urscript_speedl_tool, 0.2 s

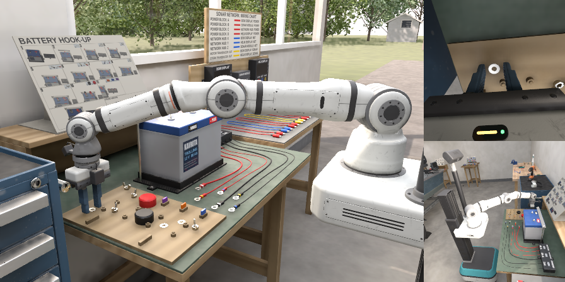R -328 466 897, 0 100 0, 52 0 85, 31. Base. Camera 487, 0 30 96, 100 -1 0

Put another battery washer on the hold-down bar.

speedl(in_tool([0.000, -0.002, 0.003, 0.00, 0.01, 0.00]), a=5)
rq_move(218)
set_base([0.000, 0.000, 0.00])
